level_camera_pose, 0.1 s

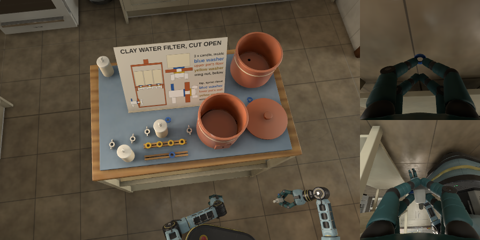R 579 1615 63, -68 72 -12, 15 -3 -99, 0, tips 19 -5 130, 19 8 130, -19 18 131, -19 -18 131. L 225 1870 81, -1 95 31, -100 0 -2, 7, tips 19 11 130, 19 -11 130, -19 -7 131, -19 5 131. Base. Camera 1941, 0 95 32, 100 0 0
R645904266432572488515497401000t500500500i500500500m500500500r500500500 L556968270499595531400500498007t500500500i500500500m500500500r500500500 B500500500

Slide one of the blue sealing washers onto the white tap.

R645903266t500502499i500497499m500494498r500505499 L556966270499595531400500498000t500497499i500506498m500508497r500492497
